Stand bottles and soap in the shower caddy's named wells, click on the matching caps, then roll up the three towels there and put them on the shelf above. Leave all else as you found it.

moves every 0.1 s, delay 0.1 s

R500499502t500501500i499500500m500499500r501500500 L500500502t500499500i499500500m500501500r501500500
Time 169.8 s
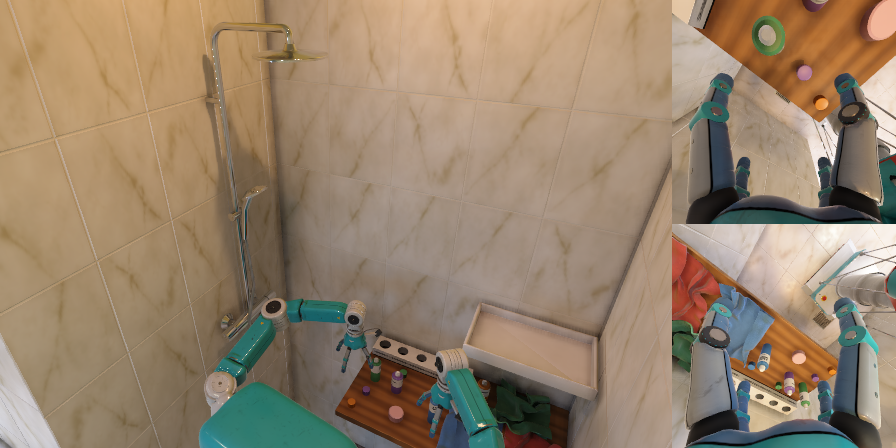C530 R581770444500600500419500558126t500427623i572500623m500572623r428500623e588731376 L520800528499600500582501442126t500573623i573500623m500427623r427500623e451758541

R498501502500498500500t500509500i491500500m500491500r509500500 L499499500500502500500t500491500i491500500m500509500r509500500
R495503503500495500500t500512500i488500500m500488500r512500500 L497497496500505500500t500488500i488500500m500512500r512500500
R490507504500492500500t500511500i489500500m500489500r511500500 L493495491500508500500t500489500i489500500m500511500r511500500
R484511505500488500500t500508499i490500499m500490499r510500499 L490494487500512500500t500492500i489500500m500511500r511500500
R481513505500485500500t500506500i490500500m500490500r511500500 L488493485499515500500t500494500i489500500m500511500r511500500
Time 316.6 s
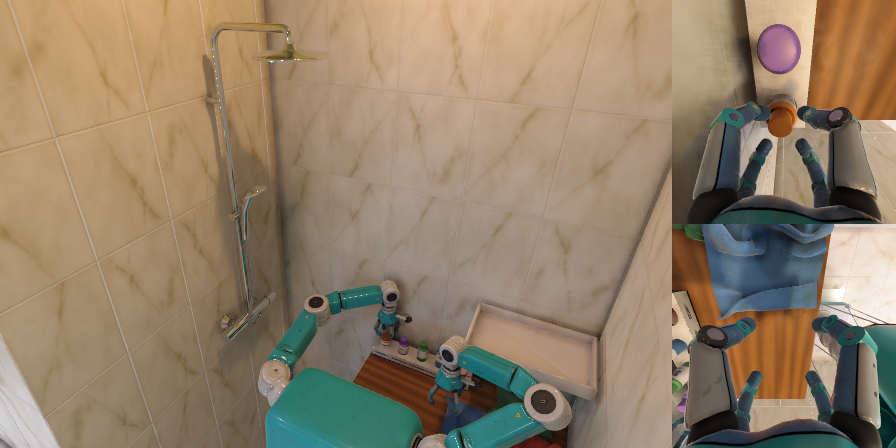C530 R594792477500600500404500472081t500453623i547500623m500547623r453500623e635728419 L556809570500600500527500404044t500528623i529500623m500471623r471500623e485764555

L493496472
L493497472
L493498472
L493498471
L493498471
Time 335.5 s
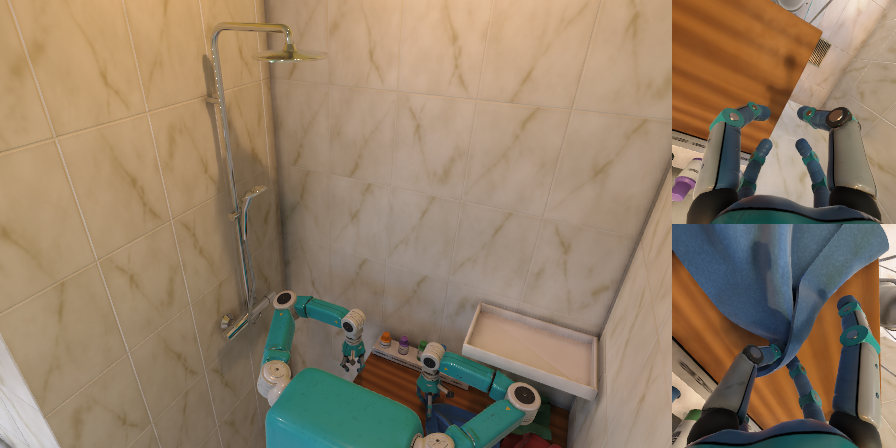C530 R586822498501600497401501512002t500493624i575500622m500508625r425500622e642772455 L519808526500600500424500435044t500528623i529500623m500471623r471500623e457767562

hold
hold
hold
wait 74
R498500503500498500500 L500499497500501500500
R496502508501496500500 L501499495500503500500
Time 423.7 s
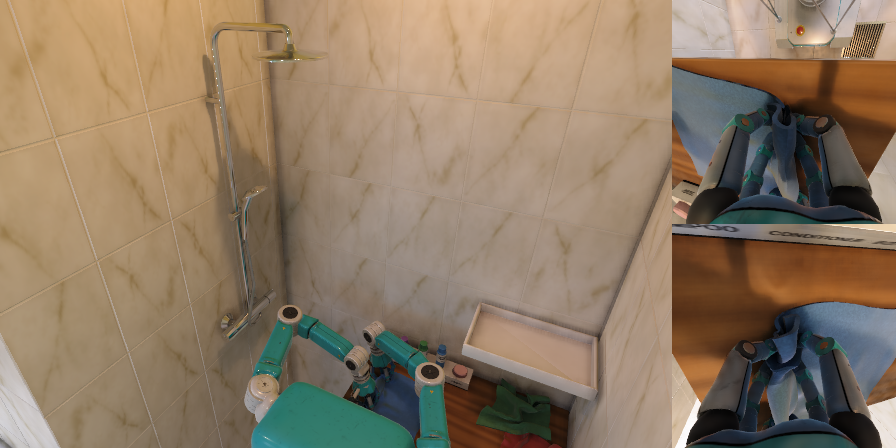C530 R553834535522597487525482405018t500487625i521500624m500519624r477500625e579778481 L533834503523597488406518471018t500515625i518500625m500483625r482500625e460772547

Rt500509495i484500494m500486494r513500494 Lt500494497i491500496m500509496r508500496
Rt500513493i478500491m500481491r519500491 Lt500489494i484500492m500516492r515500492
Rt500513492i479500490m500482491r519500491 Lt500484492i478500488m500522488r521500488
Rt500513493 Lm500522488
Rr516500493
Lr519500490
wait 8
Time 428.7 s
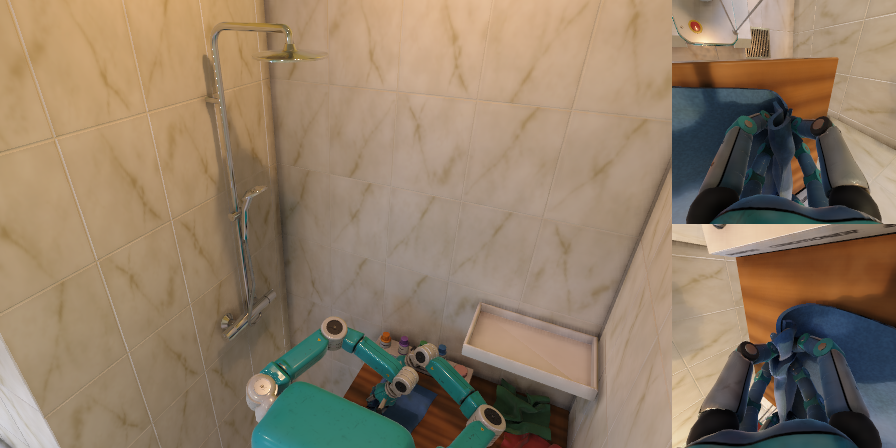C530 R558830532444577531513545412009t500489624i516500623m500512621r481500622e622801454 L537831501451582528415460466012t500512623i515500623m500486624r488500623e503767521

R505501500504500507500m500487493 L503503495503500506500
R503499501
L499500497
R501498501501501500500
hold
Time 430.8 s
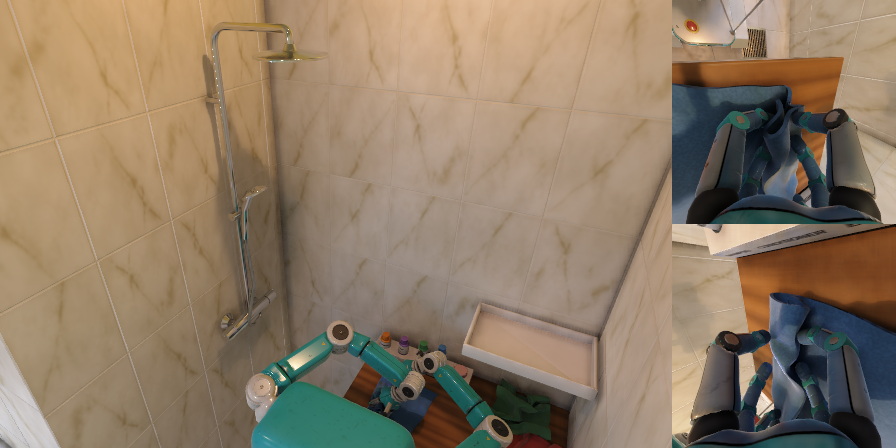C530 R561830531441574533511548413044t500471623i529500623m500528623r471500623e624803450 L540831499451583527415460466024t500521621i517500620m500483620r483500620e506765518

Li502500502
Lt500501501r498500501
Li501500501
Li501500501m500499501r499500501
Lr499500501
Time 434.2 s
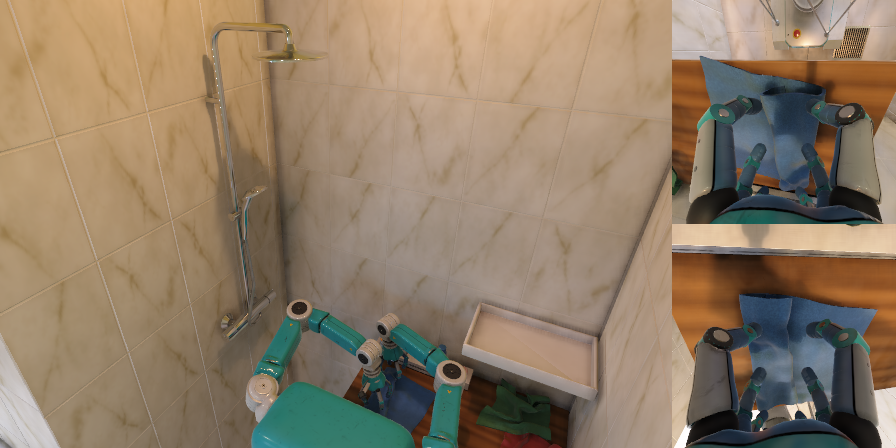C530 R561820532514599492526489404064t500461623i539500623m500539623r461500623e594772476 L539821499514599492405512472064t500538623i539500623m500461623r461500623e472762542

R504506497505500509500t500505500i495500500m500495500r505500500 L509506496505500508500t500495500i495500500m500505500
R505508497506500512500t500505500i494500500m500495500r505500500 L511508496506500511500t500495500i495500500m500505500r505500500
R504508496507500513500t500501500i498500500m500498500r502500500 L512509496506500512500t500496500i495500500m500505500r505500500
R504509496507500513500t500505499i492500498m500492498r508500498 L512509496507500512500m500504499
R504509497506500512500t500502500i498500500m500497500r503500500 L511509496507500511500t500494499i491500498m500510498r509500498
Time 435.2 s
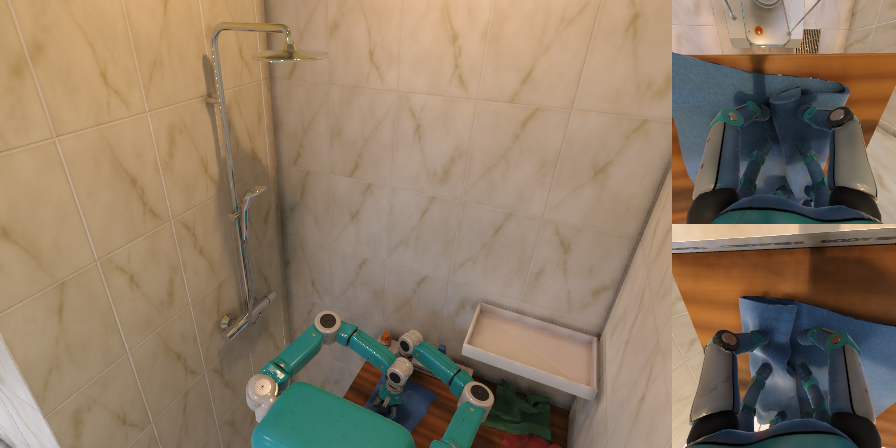C530 R563832530482598510526514404046t500469623i530500623m500529623r470500623e613786466 L547832497483598510405486472046t500530623i530500623m500470623r470500623e497764527

R500503499 L500503499
hold
hold
hold
Rt500503500i497500500m500497500r503500500 Lt500495500i496500500m500504500r504500500
Rt500504500i496500500m500496500r504500500 Lt500494500i495500500m500505500r505500500
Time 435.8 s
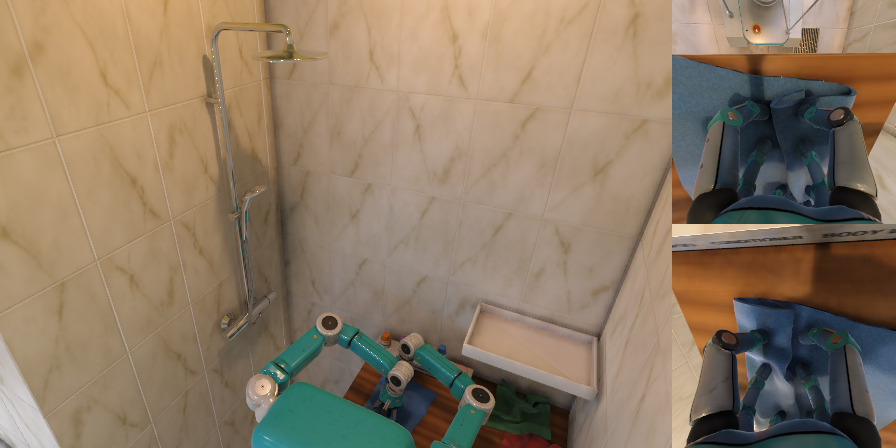C530 R564833530481598510526515405046t500470623i530500623m500529623r470500623e614786465 L548834497482598510405486472045t500529623i530500623m500470623r470500623e497765527

Rt500504500 Lt500494500i495500500m500505500r505500500
Rt500504500i496500500m500496500r504500500 Lt500494500i495500500m500505500r505500500
Rt500504500i496500500m500496500r504500500 Lt500494500i495500500m500505500r505500500
Rt500504500i496500500r504500500 Lt500494500i495500500m500505500r505500500
Rt500504500i496500500m500496500r504500500 Lt500494500i495500500m500505500r506500500
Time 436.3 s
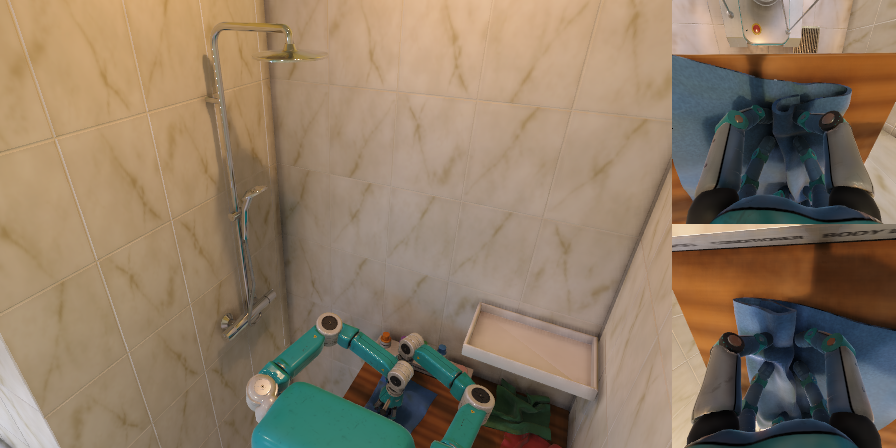C530 R563833530481598510526515405034t500476623i524500623m500524623r476500623e614786465 L548834497482598510405486472029t500520624i522500623m500478623r477500624e497765527

Rt500504500i496500500m500496500r504500500 Lt500494500i495500500m500505500r506500500
Rt500504500i496500500r504500500 Lt500493500i495500500m500506500r506500500
Rt500504500i496500500m500496500r504500500 Lt500493499i494500500m500506500r507500499
Rt500504500i496500500m500496500r504500500 Lt500492498i493500499m500506499r507500499
Rt500504500i496500500m500496500r505500500 Lt500492499i492500499m500507499r507500499
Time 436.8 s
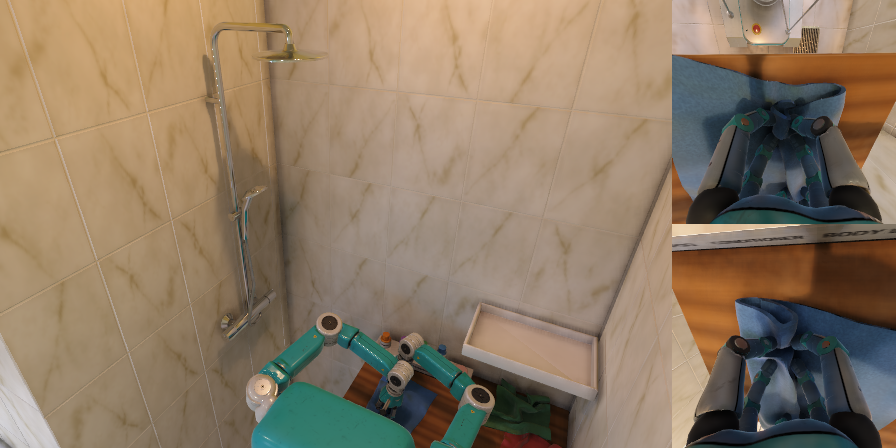C530 R563833530481598510526515405023t500482623i519500623m500519623r481500623e614786465 L548834497482598510405486472015t500512624i518500625m500483624r483500624e497764527

Rt500504500i495500500m500496500r505500500 Li491500498m500507499r507500499
Rt500504500i495500500m500495500r505500500 Lt500494500i492500499m500507499r508500499
Rt500504500i495500500m500495500r506500499 Lt500497499i491500499m500508499r503500499
Rt500505500i495500500m500494500r507500499 Lt500498498i495500498m500507498r503500498
Rt500505500i494500499m500493499r507500499 Lt500491496i487500494m500512495r512500495
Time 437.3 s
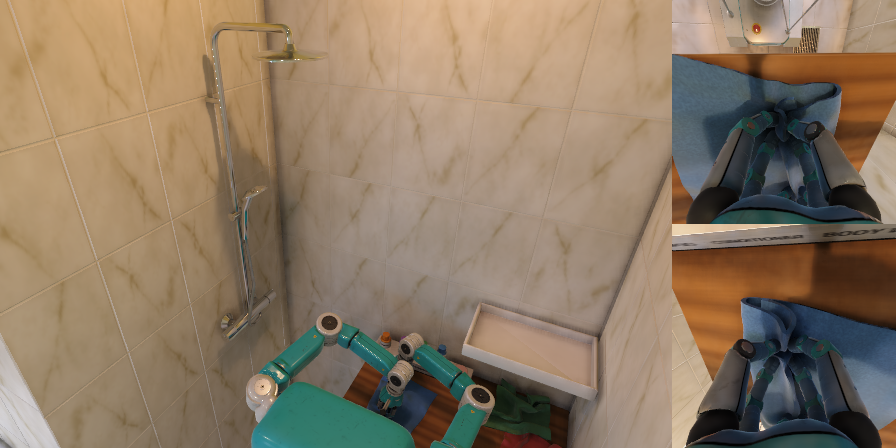C530 R563833530481598510526515405014t500488624i514500624m500515625r485500625e614786465 L548834497482598510405486472009t500509624i515500626m500486625r484500625e497764527

Rt500506500i493500499m500492499r507500499 Lt500486493i481500490m500517490r519500491
Rt500507499i493500499m500491498r508500498 Lt500483491i477500487m500521487r523500488
Rt500502499i492500499m500496498r509500498
Rt500507497i492500496m500491496r509500496
Rt500512494i486500492m500484492r515500492
Rt500516492i480500488m500478488r521500488
Rt500517491i479500487m500477487r522500487
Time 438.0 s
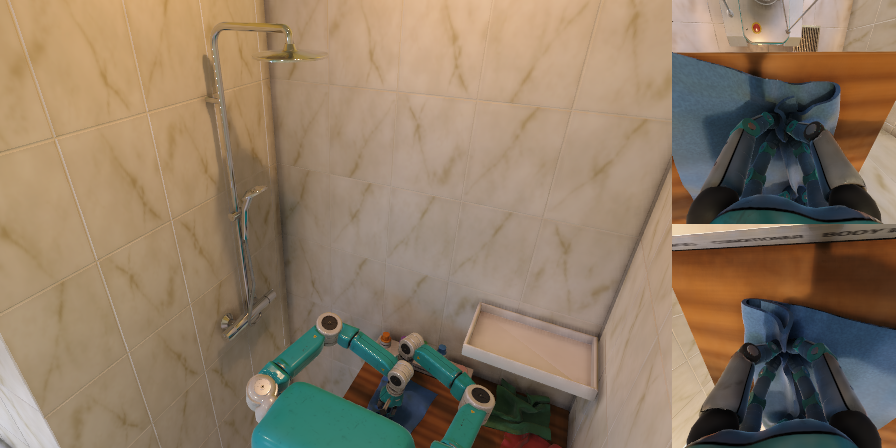C530 R563833530481598510526515405010t500489625i512500625m500513625r487500625e614786465 L548834497482598510405486472006t500507624i513500625m500488624r487500624e497764527

Rt500516491
hold
R499500500i480500488 L498500499
hold
R499500501
L498501498
hold
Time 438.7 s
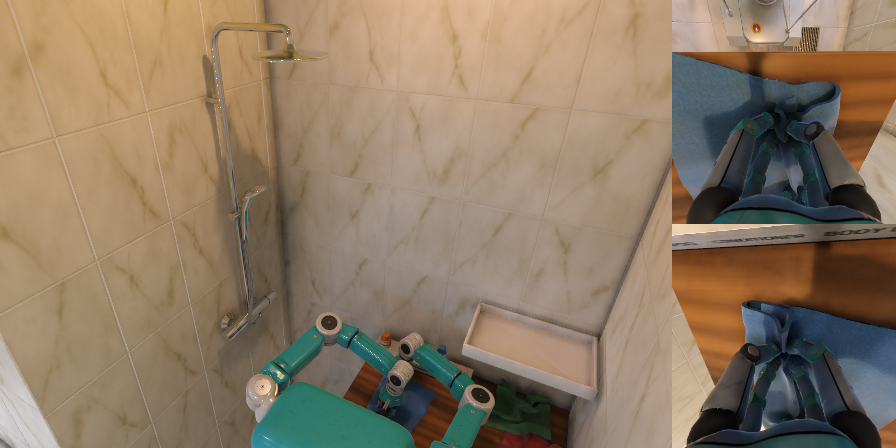C530 R563833530481598510526515405009t500490624i511500624m500512625r488500625e613786465 L548834497482598511405486472006t500507624i513500625m500488624r487500624e497764528

R499500500 L498501499
R498500501
hold
L497501499
hold
R499500501
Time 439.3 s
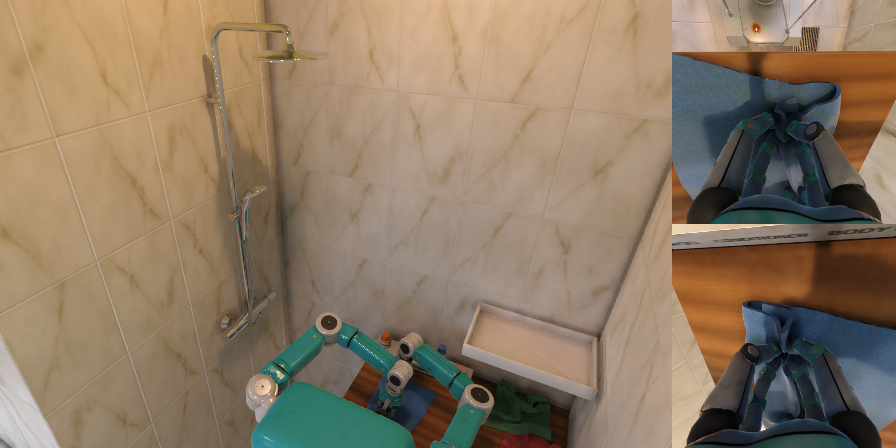C530 R563833530481598510526515405009t500490624i511500624m500512625r488500625e613786466 L547834497483598511405486472006t500507624i513500625m500488624r487500624e496764528

hold
R499500501 L498501499
hold
hold
R499500500
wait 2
R498498501500500499500 L497499499
R497495502 L495496500
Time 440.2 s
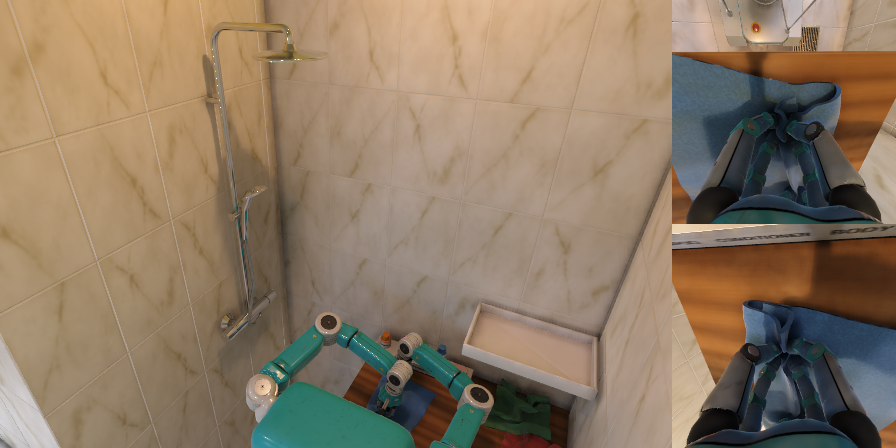C530 R562833530481598510526515405009t500490624i511500624m500512625r488500625e613786466 L547834498482598510405486472006t500507624i513500625m500488624r487500624e496764528

R495491503500500499500 L494492501499500499500
R494488503499500499500 L493488502
R493486503499500498500 L493486502499500499500
R493486503 L493487502499500499500
R494488502500500499500 L494489501499500499500
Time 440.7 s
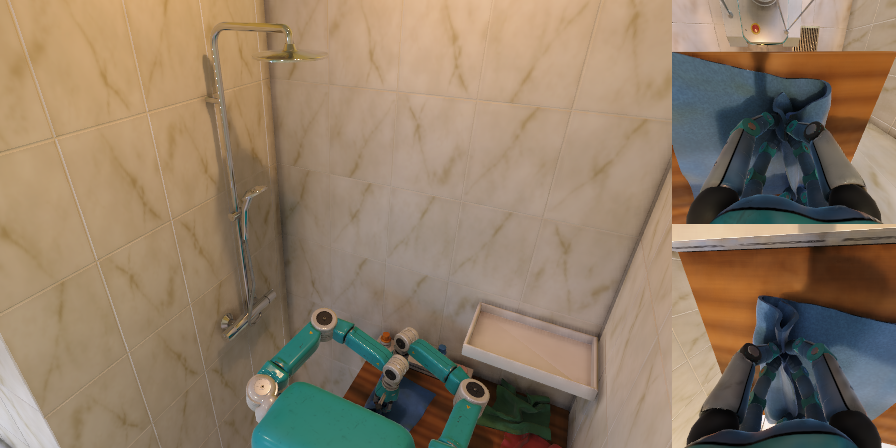C530 R559828532484598509526513404008t500490624i511500624m500512624r488500625e609782469 L544829499484598509405487472005t500507624i513500625m500488624r487500624e492761531

R496491501 L496492500
L498495500
hold
hold
R499498500
L498499499
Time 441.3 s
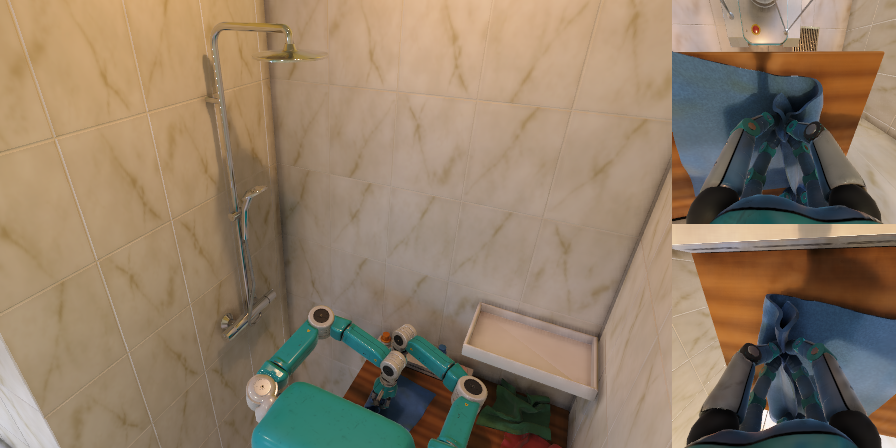C530 R558826532484598509526513404008t500490624i511500624m500512624r488500625e608781470 L543827500485598509405488472005t500507624i513500625m500488624r487500624e490760532

R496498502 L495499501
R492498504 L490498504
R487497507 L484497508e485496509
R483496509 L479497511e480494511
R481495510 L476497512
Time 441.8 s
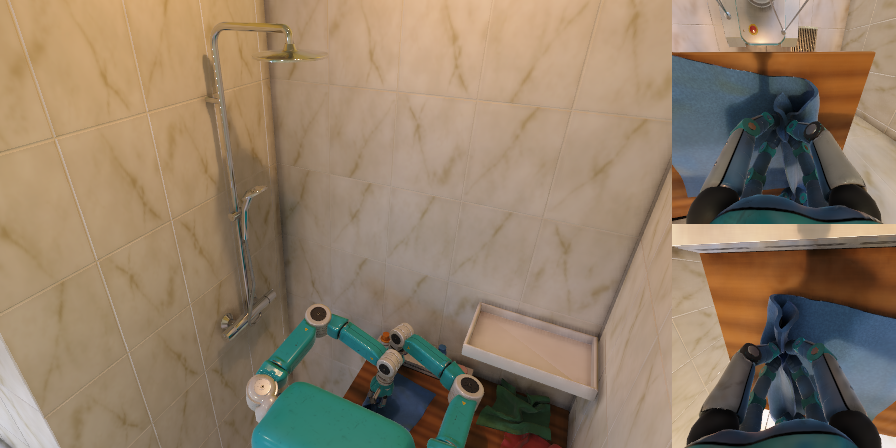C530 R554825535484598509526513404008t500490624i511500624m500512624r488500625e603780473 L538826503485598509405488472005t500507624i513500625m500488624r487500624e484758535

R480496510 L476497512
R481497510500500499500 L477497512500500499500
R481498510499500498500 L476497512499500499500
R480500510499500498500 L476498512499500499500
R481500510500500498500 L477500512499500498500
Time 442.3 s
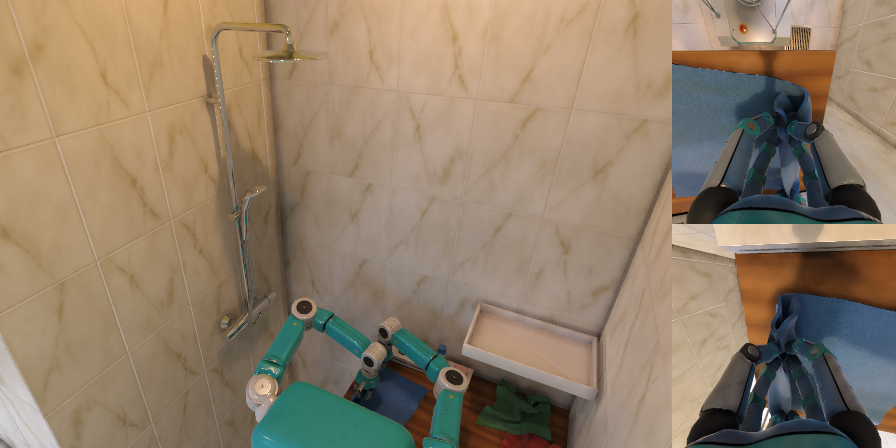C530 R543824541486599507527511404008t500490624i511500624m500511624r488500625e590778478 L524825511486599508405489472005t500507624i513500625m500488624r487500624e470758542

R486499508 L482500509
R490498505500500499500 L487499506
R495499502 L494499502
L498499500
hold
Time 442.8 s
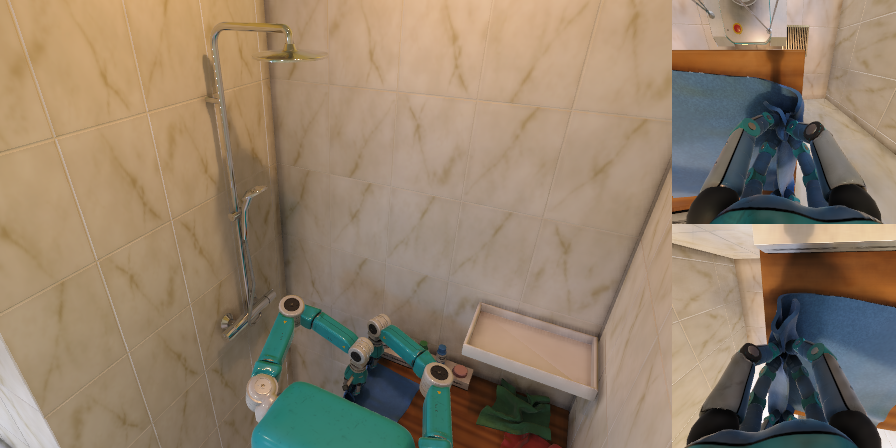C530 R539825544487599507527510404008t500490624i511500624m500511624r488500625e584777480 L518826514488599507404490472005t500507624i513500625m500488624r487500624e463758544

hold
R500498499501500502500 L500499499501500502500
R500498499503500505500 L500499499503500505500
R501499498505500509500 L501499498505500509500
R503499498506501512500 L501499498506500511500
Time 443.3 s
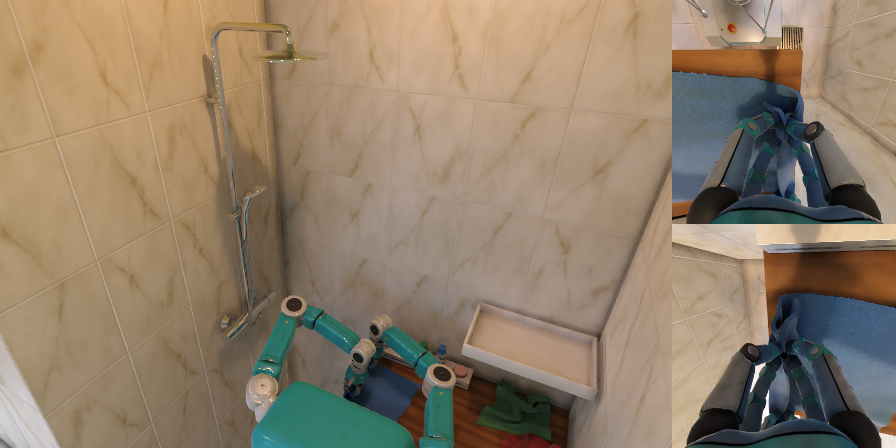C530 R539825544480597511526516405008t500490624i511500624m500511624r488500625e589779479 L518826514481597511405484472005t500507624i513500625m500489624r487500624e468757543

R503499498507500513500 L502499498506500512500
R502498498507500514500 L502500498507500513500
R502499498507500514500 L501500498507500513500e528496486
R502499498507500513500 L501500497507500513500
R502499498507500513500 L501500498507500513500e527494483
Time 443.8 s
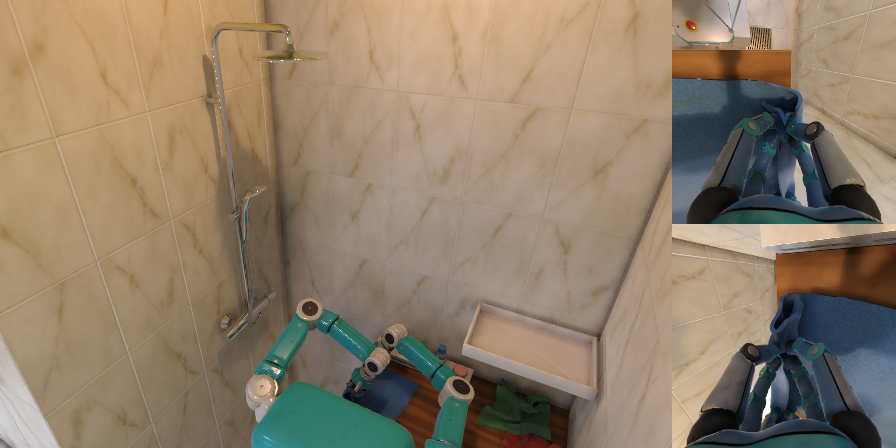C530 R540825544458588523520534408007t500490624i511500624m500511624r488500625e602789472 L519826514459588523411466469005t500507624i513500625m500489624r487500624e482756536

R502499498507500513500 L502501498507500512500e527490480
R505503496505500510500 L504503496505500509500
R507506495503500506500 L506506495504500506500t500485491e520500485
R508507495502500504500 L507508495503500504500e518501486
R508507495502500503500 L508507495502500503500e517501486
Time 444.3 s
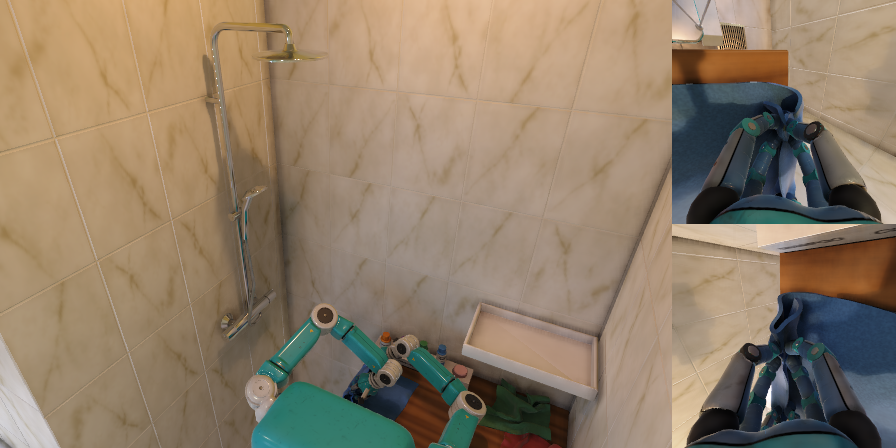C530 R542828542445578530514544411007t500490624i510500624m500511624r488500625e609797466 L521829512446578531417456465005t500507624i513500625m500489623r487500624e494754527

R508507495502500502500 L507507494501500502500
R507507496 L506507495
R506505497 L505506496
R505504497 L504504497
hold
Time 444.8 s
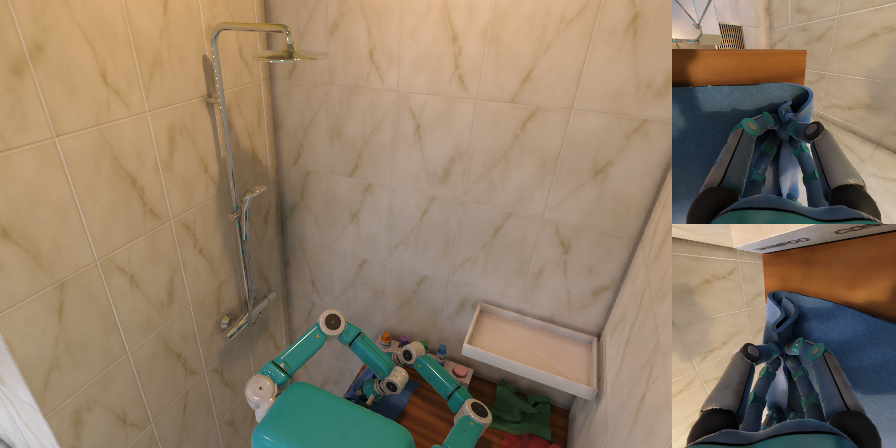C530 R546832540444576532513546412007t500490624i510500624m500511624r488500625e613801462 L525833510444577532418455465005t500507624i513500625m500489623r487500624e499756523

hold
hold
R500501499498500498500 L500501499499500498500
R501502499497500495500 L502502498497500495500
R503504498497500493500 L504503496496499493500
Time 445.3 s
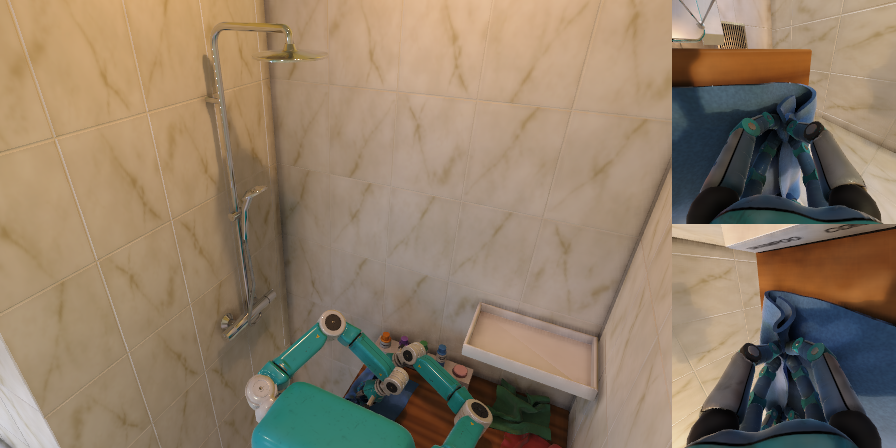C530 R546832540446579530514543411007t500490624i510500624m500511624r488500625e612800463 L525834510447579530416457466005t500507624i513500625m500489623r487500624e498757524

R507505496496501493500 L508503494496499493500
R512503493497501494500 L512502492497500495500
R515502491498500496500 L515501491498500496500
R516501490498500497500 L516501490498500497500
R517501490498500497500 L516501489498500497500
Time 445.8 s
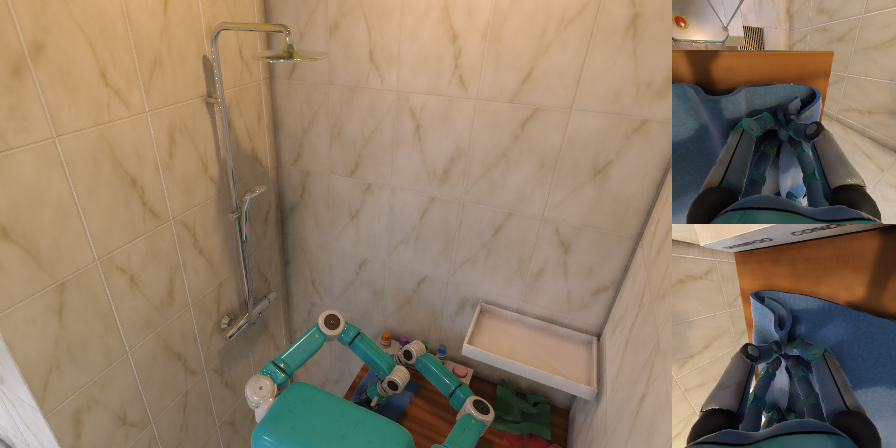C530 R552833536453584526518538409008t500490624i511500624m500511624r488500625e615797462 L532834506454585526413463467005t500507624i513500625m500489624r487500624e499758524

R516501490498500497500 L516501489499500497500
R517502490498500497500 L516501489499500497500
R517501490498500497500 L516501489498500497500
R516501490498500497500 L516501490498500497500
R513502492 L513501491
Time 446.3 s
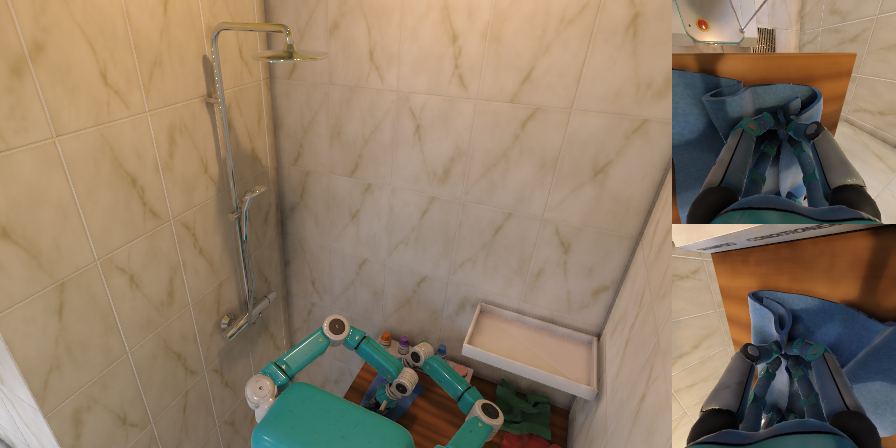C530 R560833531457587524519535408008t500490624i511500624m500511624r488500625e620795457 L540834501458588523412466468005t500507624i513500625m500489624r487500624e503760519

R509502495499500498500 L509501494499501498500
R506502497 L505501496
hold
hold
hold
R500499500498500498500 L499499499499500498500
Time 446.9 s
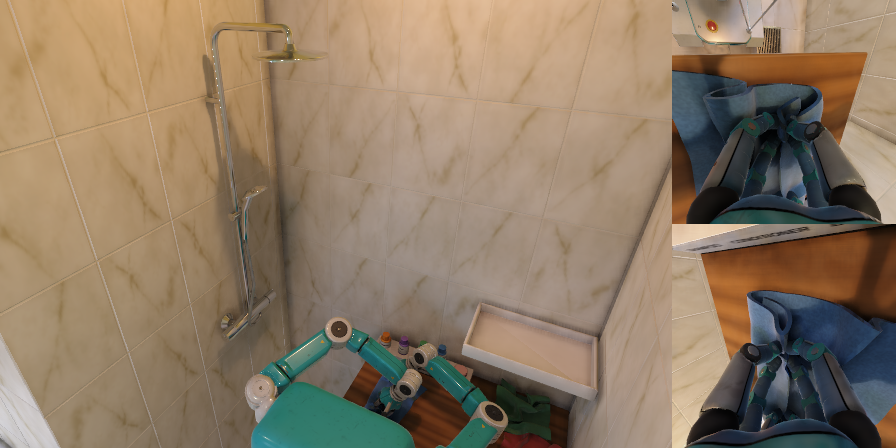C530 R562833530458588524520534408008t500490624i511500624m500512624r488500625e622795456 L542834500459588523411467469005t500507624i513500625m500489624r487500624e505760518

R499497500497500495500 L498496500498500496500
R498494501495501492500 L497493501496500493500
R497491501494501490500 L496490501495500490500
R495489502494500489500 L495488502494500489500
R494488502495500489500 L495487502494500489500
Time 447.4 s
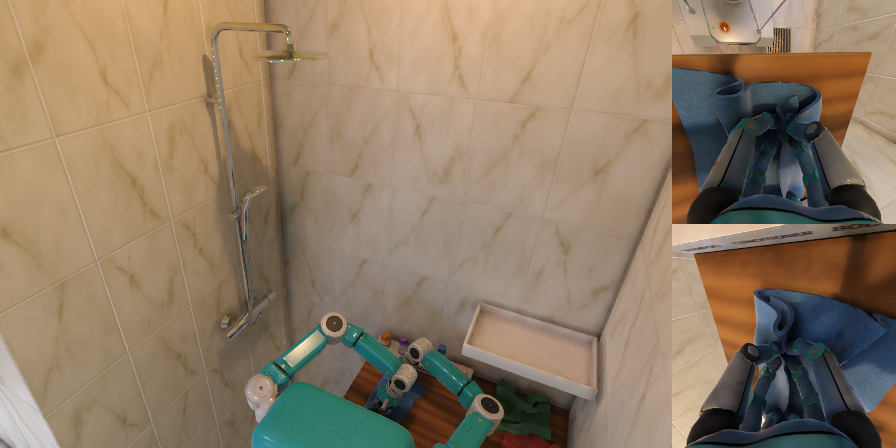C530 R562830530471594516523523406007t500490624i511500624m500511624r488500625e617788462 L541831500472595516407477471005t500507624i513500625m500489624r487500624e497757525

R494489502494500488500 L494489502493500489500
R493491503493500487500 L493491502493500488500
R491494504493500486500 L491494504493500487500
R490497505493500486500 L490496504492500486500
R490498505493500485500 L489497504492500486500
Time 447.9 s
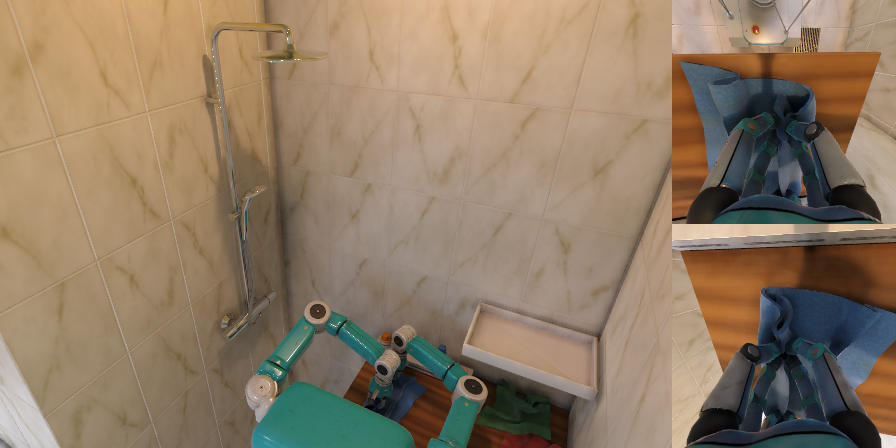C530 R559827532491600505527507404007t500490624i511500624m500511624r488500624e603779472 L539828502492600505404494473005t500507624i513500625m500489624r487500624e481755536

R490499505492500485500 L489498505492500486500
R490499505492500486500 L490498505492500486500
R490499505493500487500 L490499504493500487500
R490498504496499491500 L490499504496500491500
R490499504 L490500504498500496500
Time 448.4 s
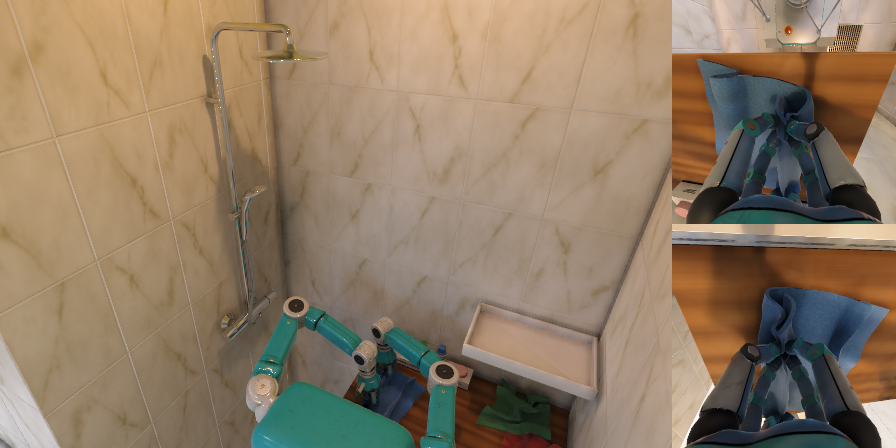C530 R554827535516598490526486404007t500491624i511500624m500511624r488500624e584774480 L534827504517598491405514472005t500507624i513500625m500489624r487500624e463760545

R491500504500500499500 L490500504
R490500505 L490500505
R489500505 L489500505
R490500504 L490500504
R493500503 L492500503
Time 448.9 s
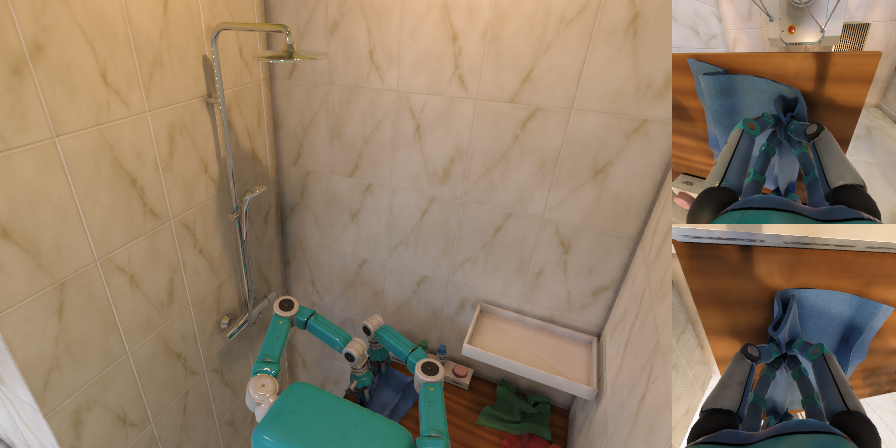C530 R548827538517598490526485405007t500491624i511500624m500511624r488500624e576774481 L528828508519598490405515472004t500507624i513500625m500489624r487500624e456760546

R495499503 L494500502
R497499501 L497499501
hold
hold
hold
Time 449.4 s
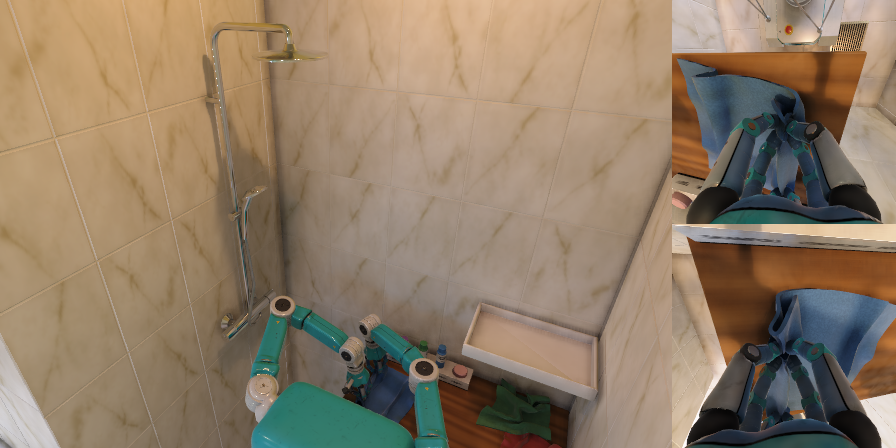C530 R547827538517598490526485405007t500491624i511500624m500511624r488500624e574774482 L527828508519598490405515472004t500507624i513500625m500489624r487500624e454761546

R498498500502500502500 L498499500501500502500
R496498501503500505500 L496499501502500504500
R494498502505500509500 L493499502504500507500
R493499503506500512500 L491499503505500509500
R496498501507500513500 L493498502506500511500
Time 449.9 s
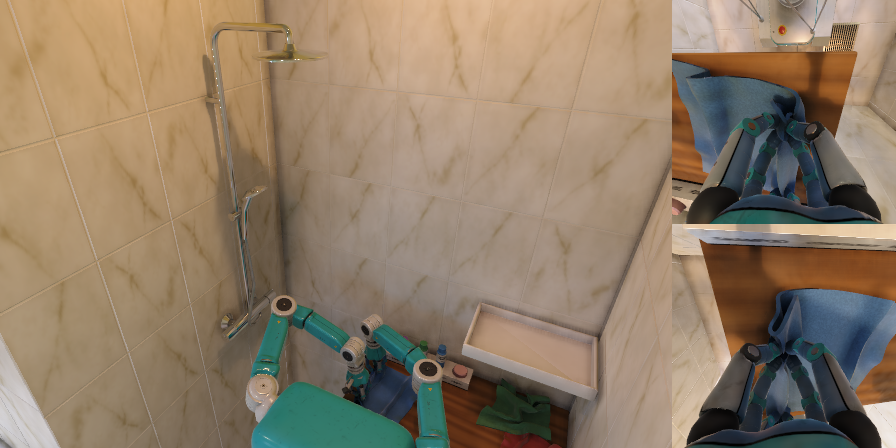C530 R545827540508600496527494404007t500491624i511500624m500511624r488500624e580775481 L524828510511599494404509473004t500507624i513500625m500489624r487500624e457758545

R500498500507500513500 L496498501506499512500
R502497499507500514500e531513491 L499499500507500513500
R502498498507500514500 L500499499508500514500
R502498498507500513500 L501499498508500514500
R502498498507500513500 L501499497508500514500
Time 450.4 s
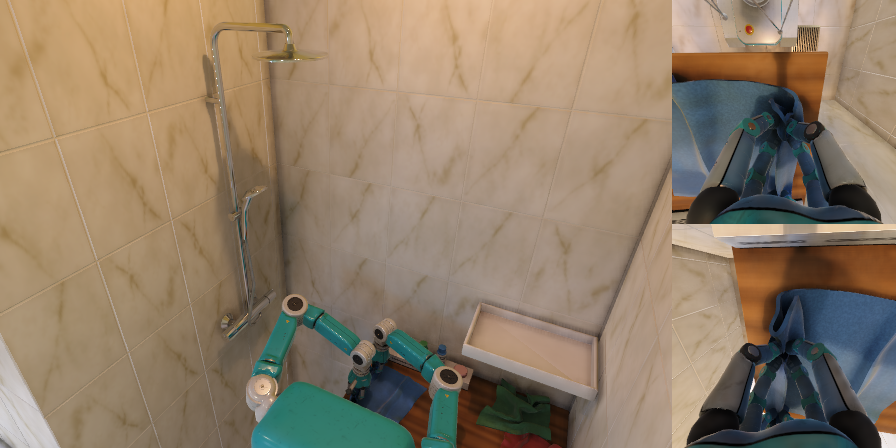C530 R544827540484598509526513404007t500490624i511500624m500511624r488500624e596782476 L523828511488599507404490472004t500507624i513500625m500489623r487500624e471754541

R502499498507500514500 L502499497508500514500
R503499497507501514500 L502500497507500514500
R505501497507501513500 L504502497507500514500m500518490e532499482
R506503496507500513500 L505503496508499514500
R507503496508500514500 L506504495508500514500
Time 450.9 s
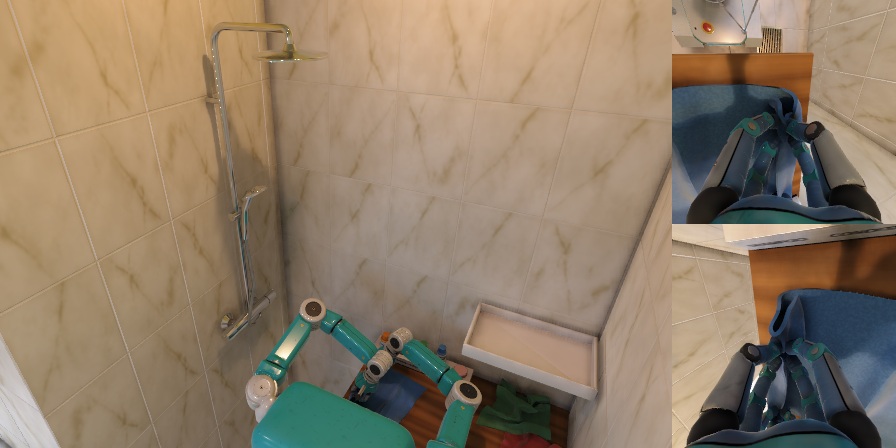C530 R546828539461589522520531407007t500490624i510500624m500511624r488500624e608791468 L524829510463590521410470469004t500507624i513500625m500490623r487500624e488754532

R507503496507500513500 L507505495507500513500
R507504496505500509500 L506506495505500510500
R507505496503500505500 L506506495503500506500
R505504497 L505505496502500503500
R503503498501500501500 L503503497
